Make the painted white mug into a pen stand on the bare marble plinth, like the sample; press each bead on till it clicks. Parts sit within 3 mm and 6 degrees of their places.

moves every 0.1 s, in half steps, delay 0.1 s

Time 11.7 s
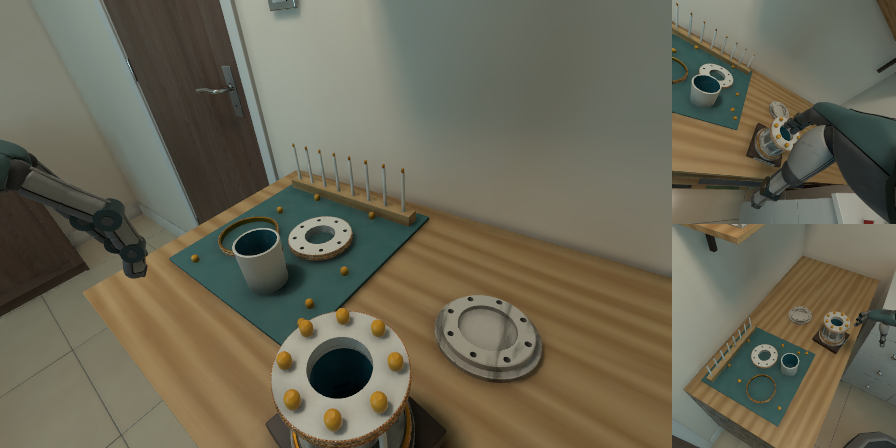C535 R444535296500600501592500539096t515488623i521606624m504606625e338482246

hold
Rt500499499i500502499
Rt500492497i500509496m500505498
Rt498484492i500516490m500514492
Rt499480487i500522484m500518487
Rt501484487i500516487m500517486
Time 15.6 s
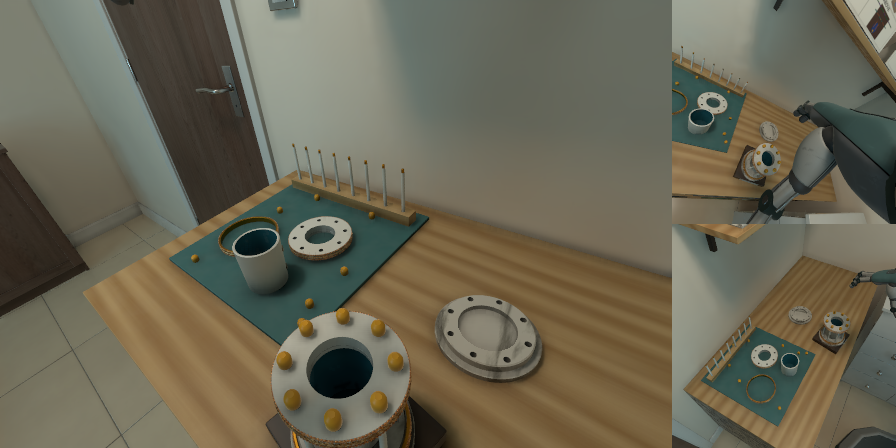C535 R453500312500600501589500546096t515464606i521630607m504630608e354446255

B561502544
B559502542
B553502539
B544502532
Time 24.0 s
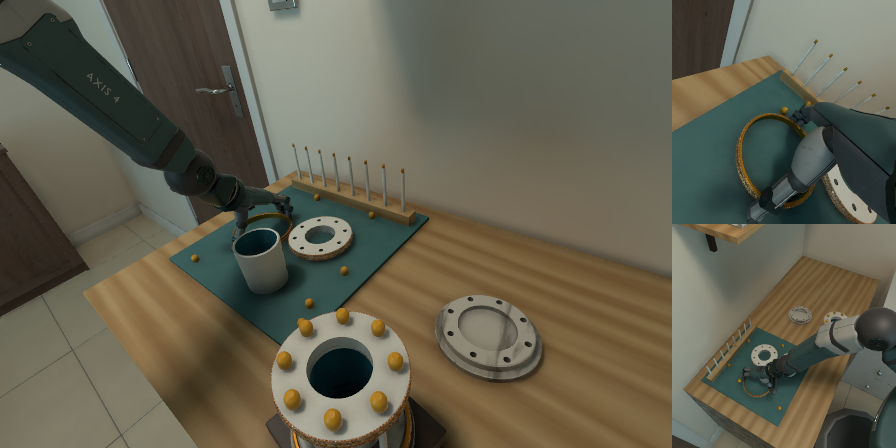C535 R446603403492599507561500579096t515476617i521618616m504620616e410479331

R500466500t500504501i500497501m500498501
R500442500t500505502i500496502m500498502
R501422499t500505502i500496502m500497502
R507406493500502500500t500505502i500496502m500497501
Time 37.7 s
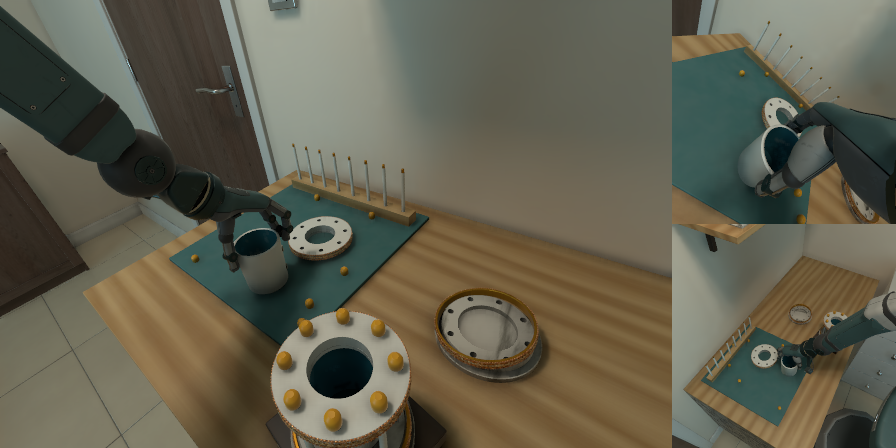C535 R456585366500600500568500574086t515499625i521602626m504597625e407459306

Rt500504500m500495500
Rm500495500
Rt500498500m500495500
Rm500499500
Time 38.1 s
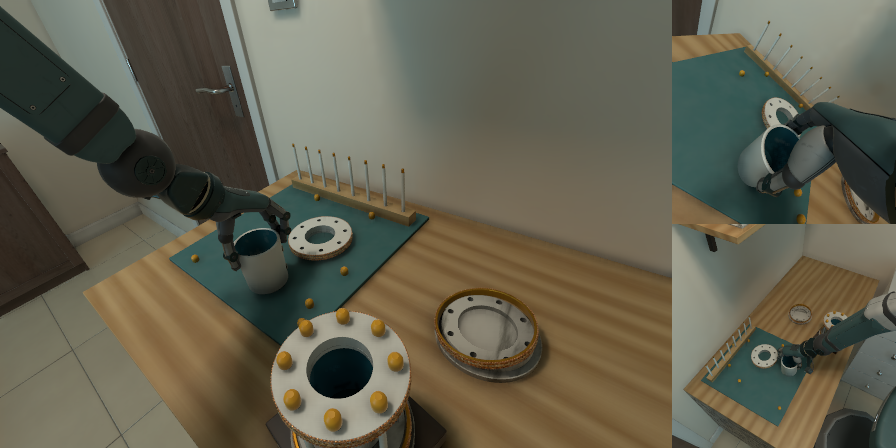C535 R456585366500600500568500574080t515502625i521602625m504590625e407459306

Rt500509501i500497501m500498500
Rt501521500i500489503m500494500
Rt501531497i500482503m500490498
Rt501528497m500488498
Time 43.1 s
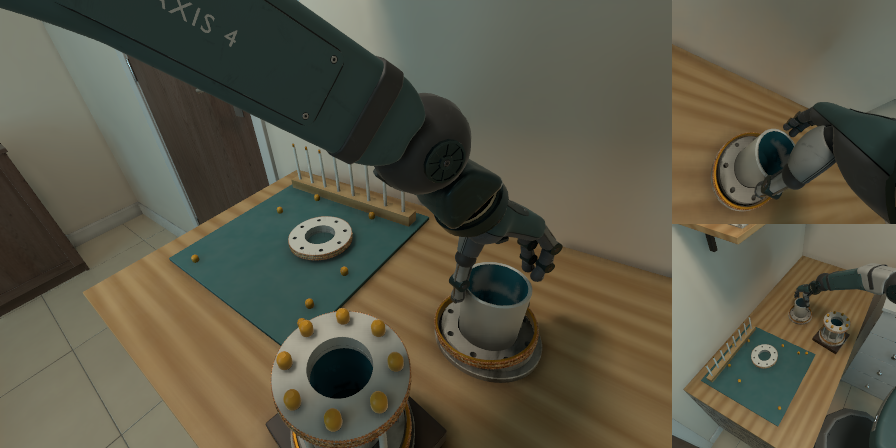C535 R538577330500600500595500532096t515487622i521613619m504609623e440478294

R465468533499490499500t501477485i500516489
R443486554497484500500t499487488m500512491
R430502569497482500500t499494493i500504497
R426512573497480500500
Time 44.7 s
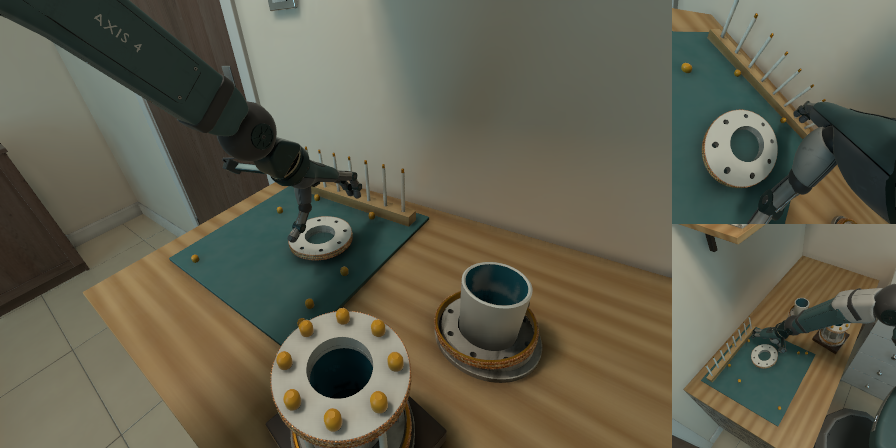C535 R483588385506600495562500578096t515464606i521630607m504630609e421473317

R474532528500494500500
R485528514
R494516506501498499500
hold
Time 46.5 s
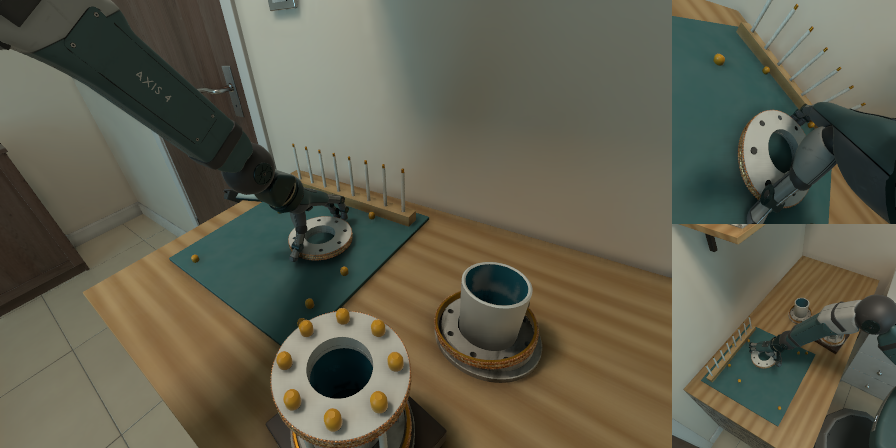C535 R478602390507600495558500581096t515471613i521622613m504624613e423482325

Rt500503502i500496503
Rt500504502i500495503m500496503
Ri500499501m500495504
Rt500502502i500501500m500495504
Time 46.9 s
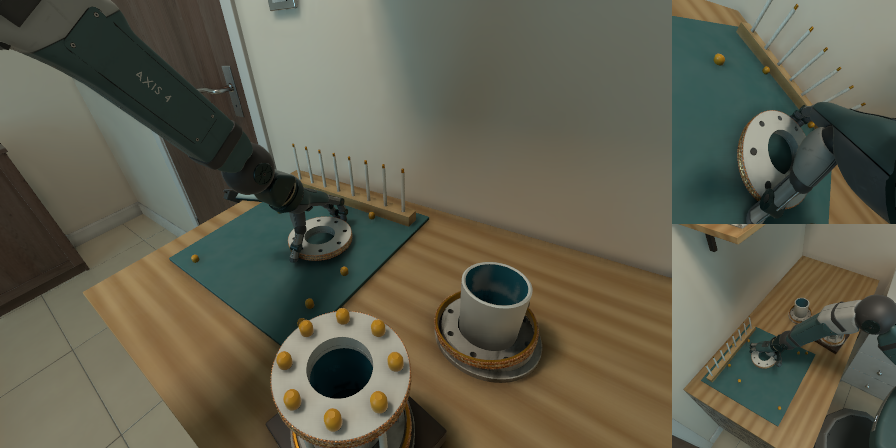C535 R478602390507600495558500581096t515474615i521619616m504620617e423482325

Rt500499500m500495503
Ri500498501m500499500
Rt500502500i500496502m500499500
R500500500501502501500m500499500
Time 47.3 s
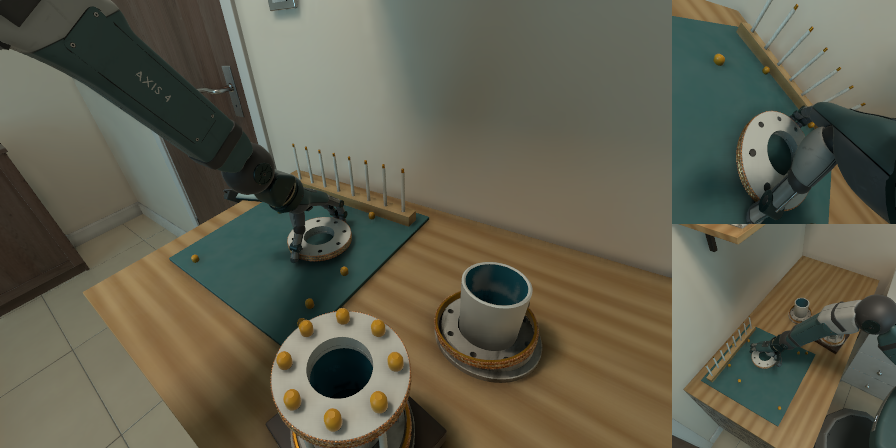C535 R478602390507600495558500581096t515474615i521619616m504616620e423482325

R500500500506512506500t500503501i500497502m500498501
R501500499510522513500t500502501i500497502m500497501
R501500499512528516500
R501500499515530516500
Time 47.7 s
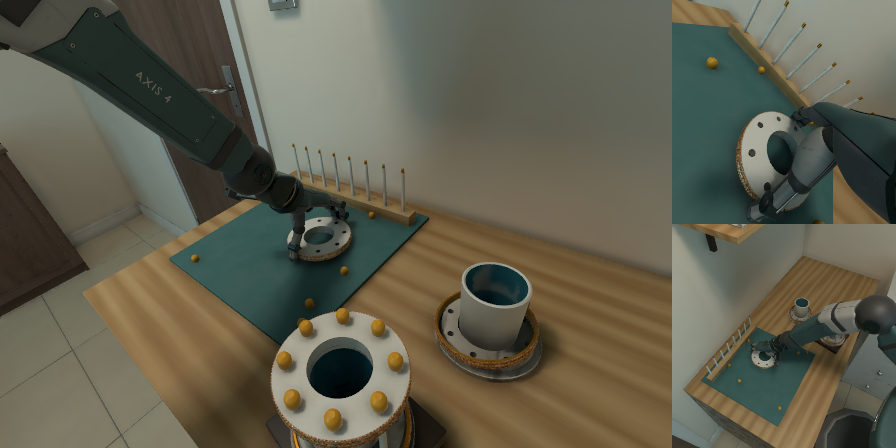C535 R478602390502600499565500576096t516477616i522617618m504616620e423482325

R501500499512524513500
R501500499508518509500
R501500499
hold
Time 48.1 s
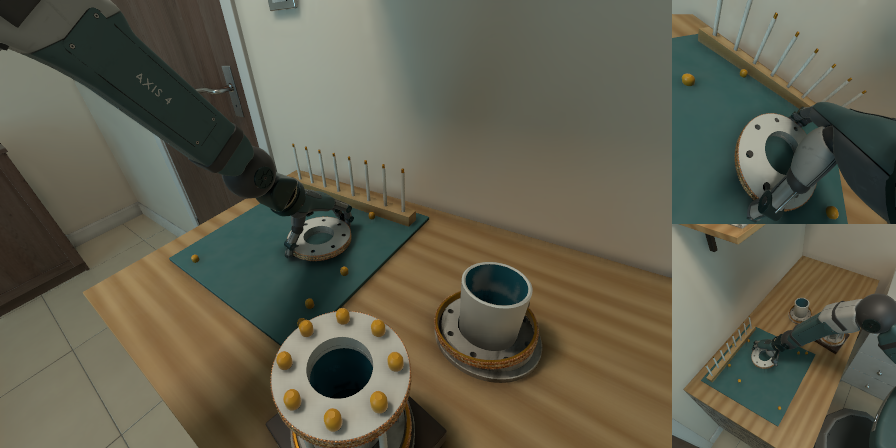C535 R478602391493599509578500563096t516477617i522617618m504616620e424482324

R500500500500500500500
hold
R500500500i499496501m501496501
Rt499505502i499493502m501495501
R500496500t499509504i498492503m501494502
R500484500m501494502
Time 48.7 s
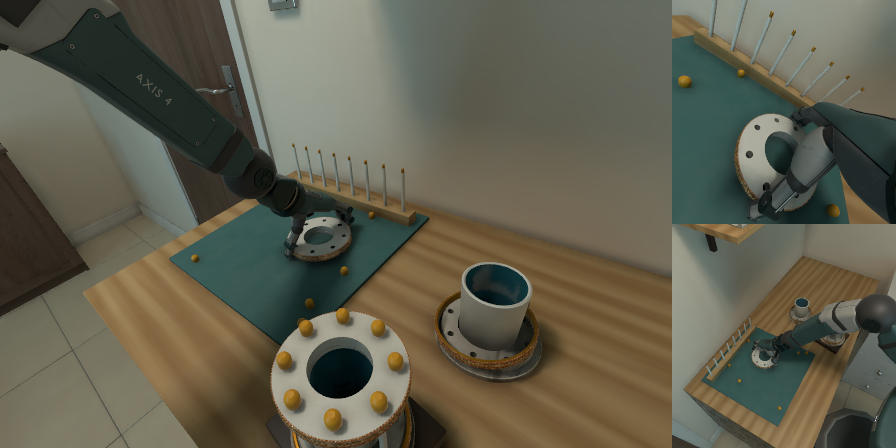C535 R478602391493599509578500562096t516478617i522616618m504615620e424482324

R503470497500502500500
R515456483500504500500i499493503
R529446470500508500500
R548448455500512500500
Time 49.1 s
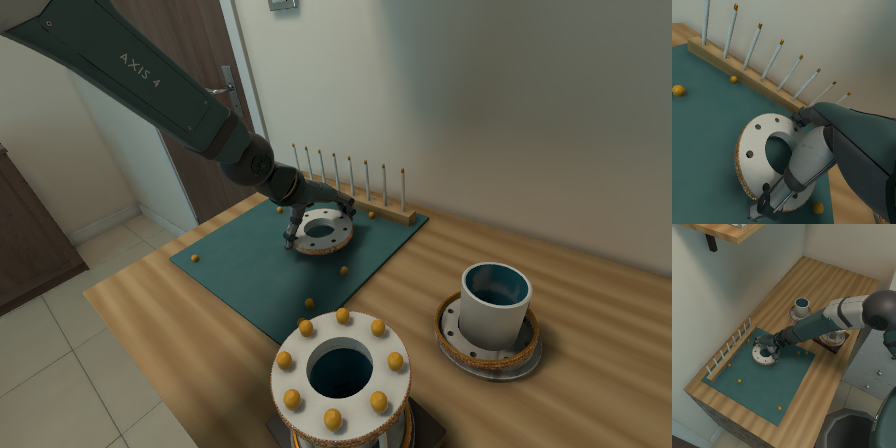C535 R480595388493599509580500560096t515477617i521615618m504614621e422478322

R562454441499514499500
R570462434499516499500
R573468431499516499500
R573472428497516500500
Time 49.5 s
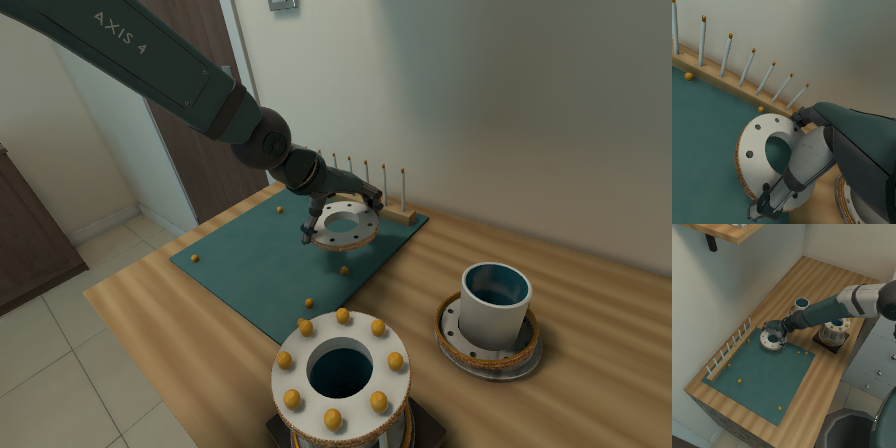C535 R493585376495599510586500551096t515477617i521615618m504614621e424472313

R573470428497516500500
R573470428499516499500
R573472428499516499500
R575472428499516499500
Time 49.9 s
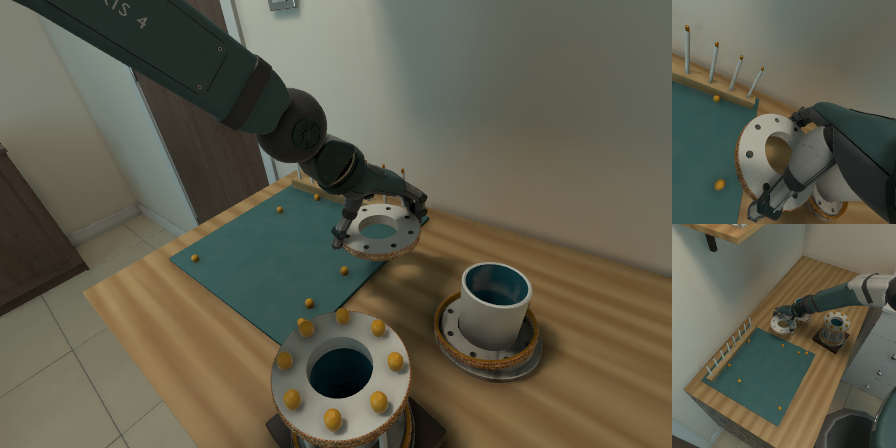C535 R508579361496599509591500541096t515477617i521615618m504614621e427471306

R574472427499516499500
R573472428499516499500
R573472428499514499500
R571478430497514500500
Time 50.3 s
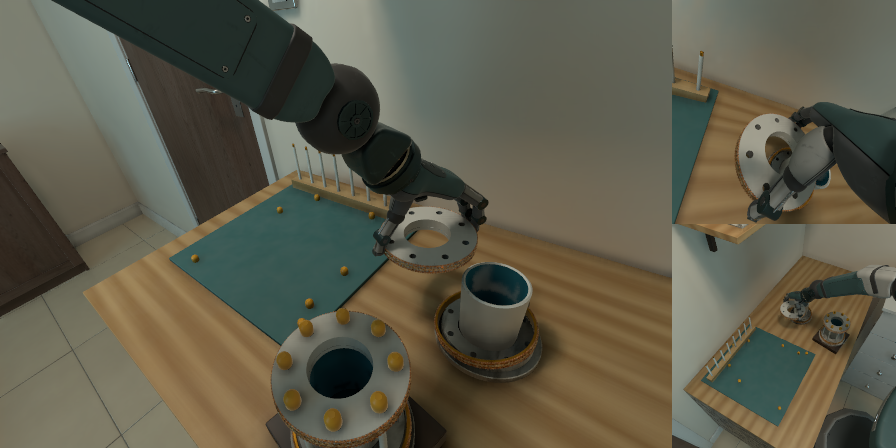C535 R523573345497600509595500530096t515477617i521615618m504614621e431471299

R567484434499514501500
R555496445499512499500
R542508454499508499500
R526516472
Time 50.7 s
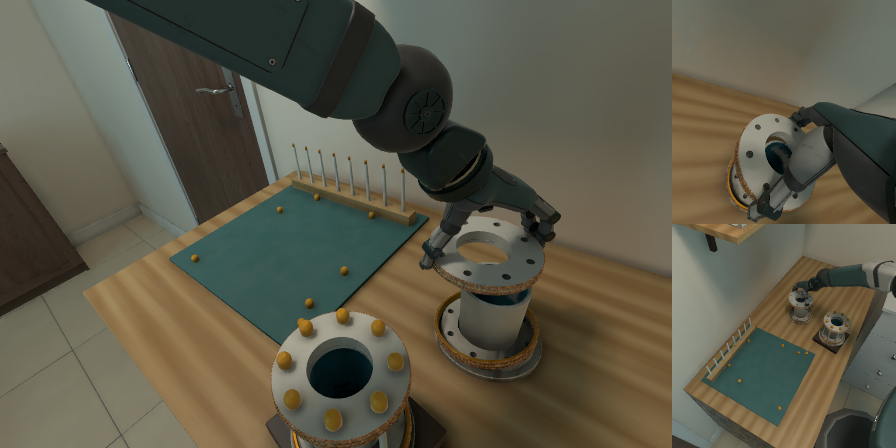C535 R536571333498600508598500521096t515477617i521615618m504614621e437474294

R513520485
R504514493
hold
hold
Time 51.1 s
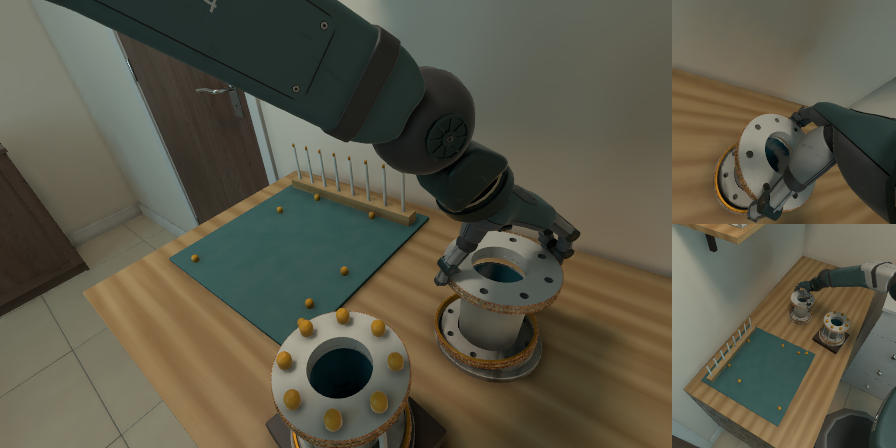C535 R539574330498600508598500520096t515477617i521615618m504614621e439477293

R500500500
Rt500508503
hold
R500500500
R499508501
R500516503
R500516503
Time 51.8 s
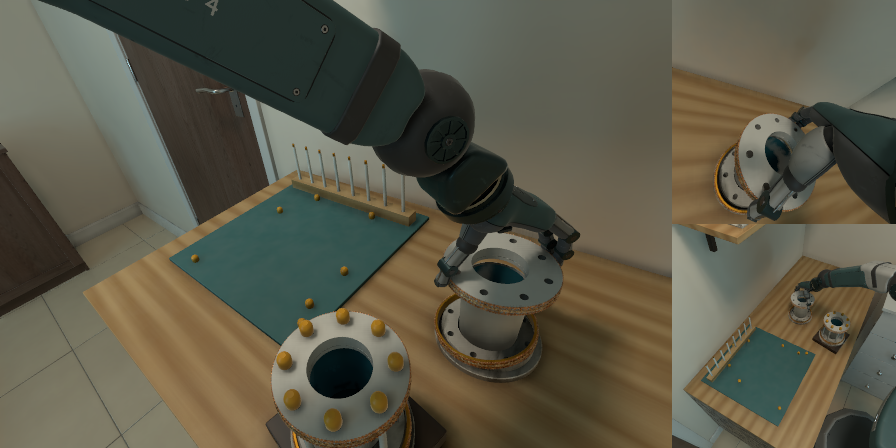C535 R539575330498600508598500520096t515477617i521615618m504614621e440478293

R500512500
R500512500
R500510500
R500508500
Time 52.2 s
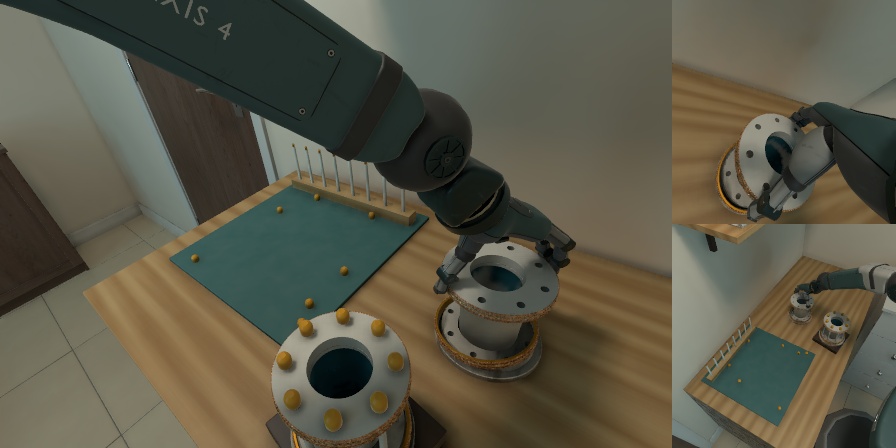C535 R539578330498600508598500520096t515477617i521615618m504614621e441479294

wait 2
R500502500
R500498500
hold
R500500497499500499500t499507503m500494502
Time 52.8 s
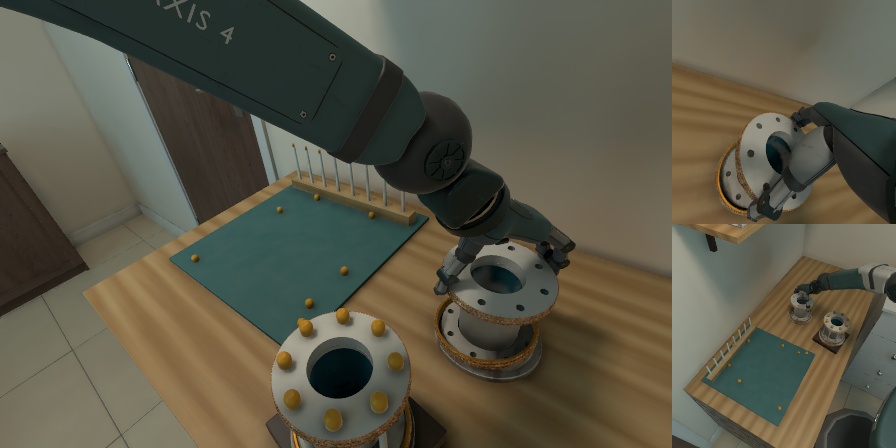C535 R539578330498600508598500520096t515477617i521615618m504614621e441479294

hold
R500502497
R500504500500500500500
R500504503
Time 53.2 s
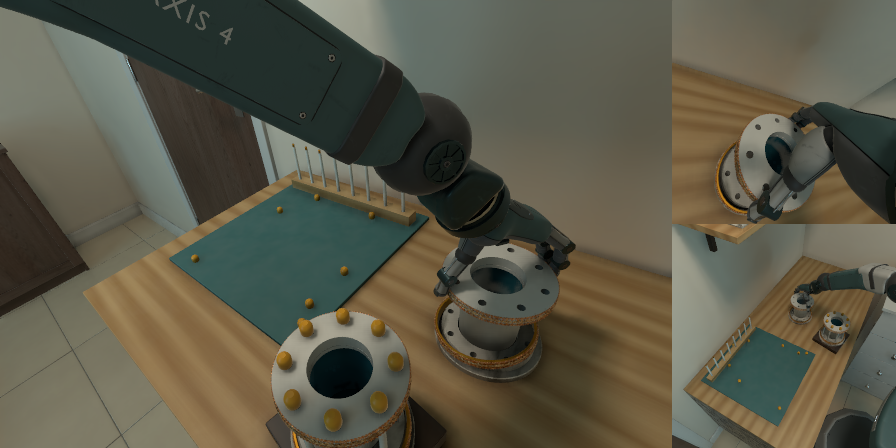C535 R539578330499600508598500520096t515477617i521615619m504614621e441479294

hold
hold
hold
Rt497504501i500497501m501497500
R500496500t499500500i500500501m500500501
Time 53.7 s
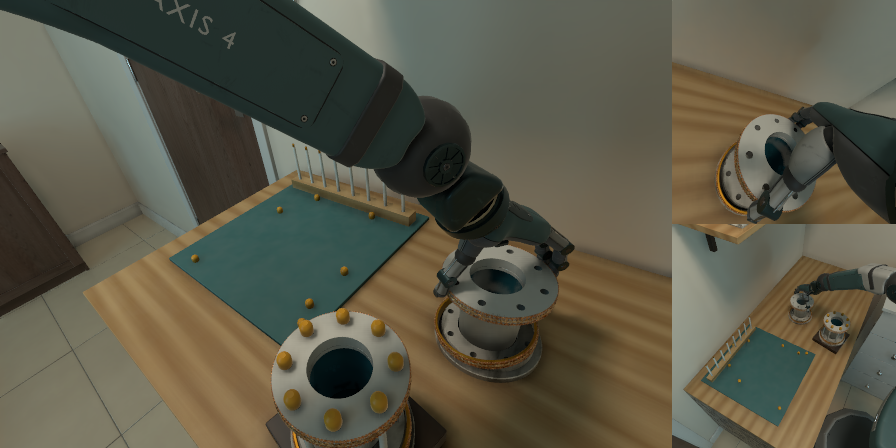C535 R539579330499600508598500520096t515477617i521615619m504614621e441479294

R500478500t502497499i500502499m500502499
R500460500t500495497i500503497m500503497
R497458500t502492494i500508493m500509492
R500468500t499494495m500510492
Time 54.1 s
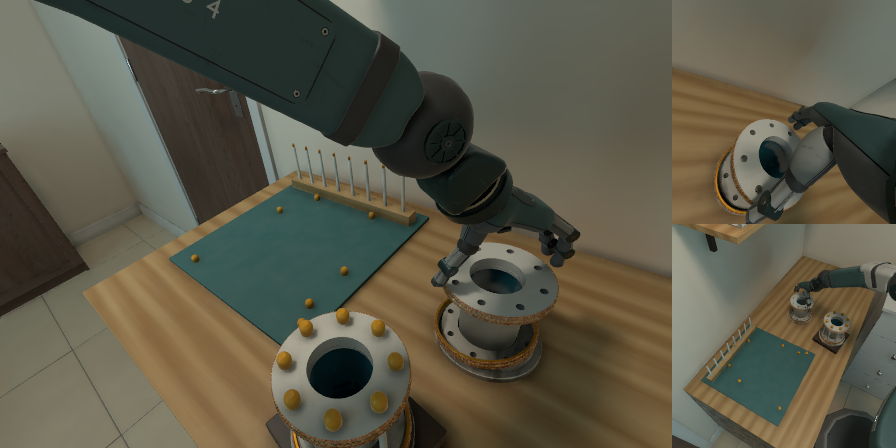C535 R539573330499600508598499520096t515473615i521618616m504617619e440477293

R500484500t500497497
Rm501502498
hold
hold
Ri500499501
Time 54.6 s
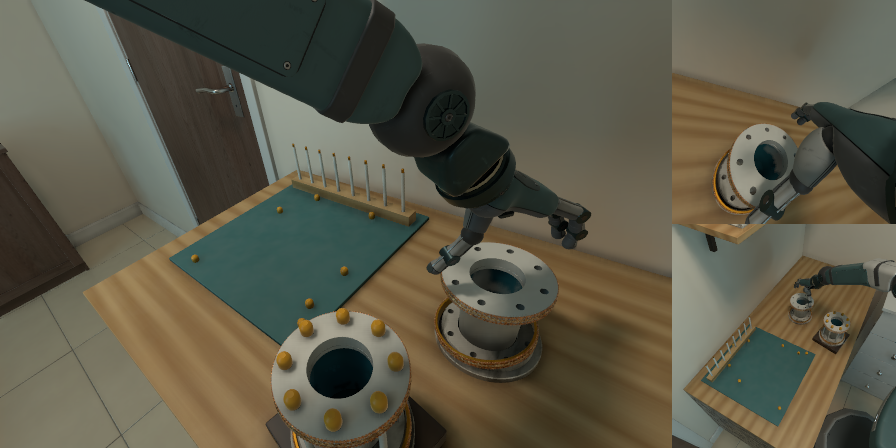C535 R539570330499600508598500520096t515468611i521625611m504625612e438476293

Rt500504504i500495505m500497503
Rt502510507i500488509m500491507
Rt502515510i500488509m500485510
Rt502515508i500486508m500486509
Rm500490506
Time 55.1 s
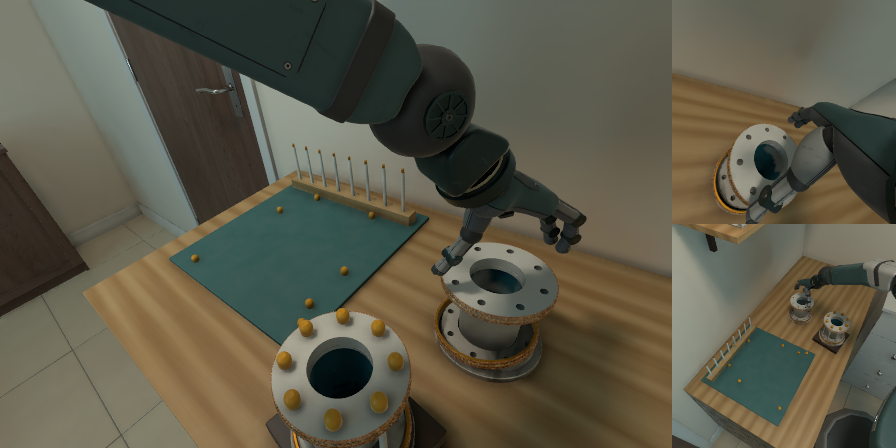C535 R539570330499600508598500520096t517477618i521616619m504617619e438476293

Rt498505502
Rt498502501
hold
R498490507500498500500t499512501i500488501m500488500
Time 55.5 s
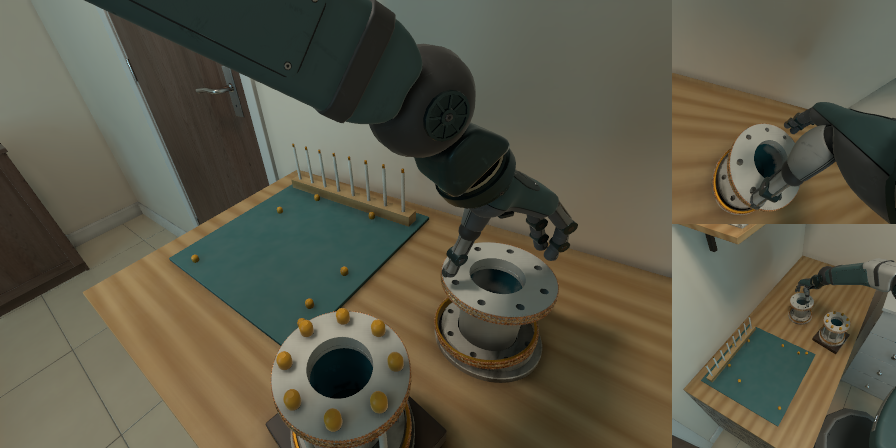C535 R539570330499600508598500520096t516488623i521606624m504607625e438476293

R497472517499496499500
R489464538500492497500t500514501i500487500m500488500
R481468567499486496500t500513500i500489500m500488500
R476478589499480496500t500513500i500488500m500488500
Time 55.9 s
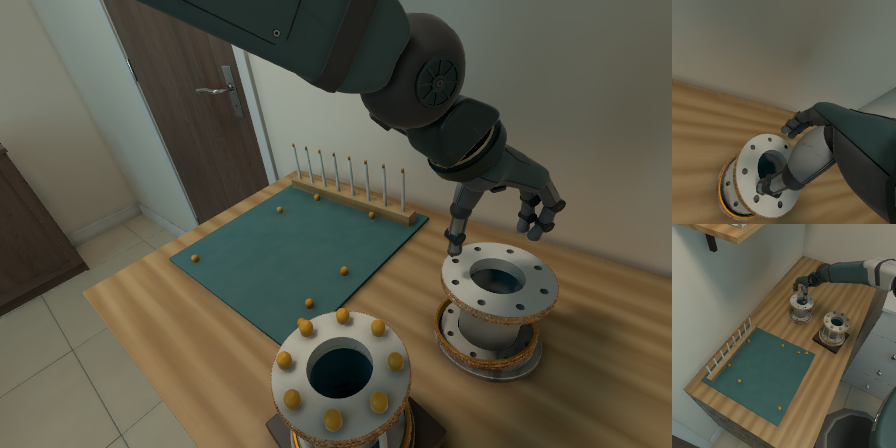C535 R537565336500600507597498525075t515502624i521591625m505593625e436474294

R473488597499480496500t500512500i500488500m500488500
R473496600500480494500t500511500i500488500m500488500
R472498601499480493500t500510500i500489500m500488500
R472500601500480492500t500508500i500495500m500495500
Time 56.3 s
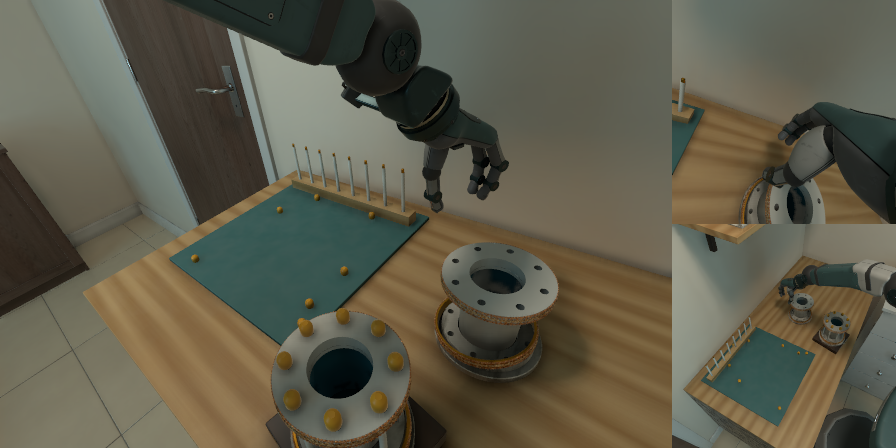C535 R532563356503600506592495539044t515517624i521575625m505577625e434475301

R472500601502480493500t500502500i500496500m500495500
R472498601500480494500t500503500i500498500
R470500603500480494500i500497500m500498500
R473504600502482493500i500499500
